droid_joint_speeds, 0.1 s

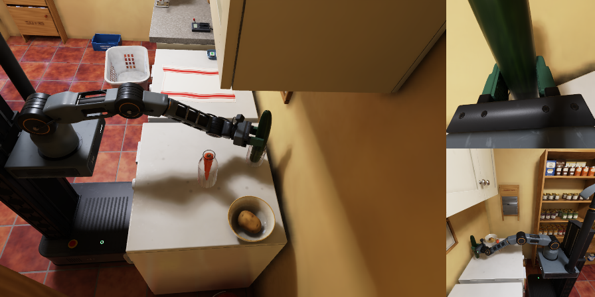R joints -2 72 49 -146 39 151, 851 -44 161, 94 -33 4, -33 -94 0, 42. Torso joints 524. Camera 566 -699 941, 13 61 -79, 99 -9 9

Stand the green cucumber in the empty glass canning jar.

[0.00, -0.01, 0.00, 0.02, -0.02, -0.03, 0.14, 0.000]
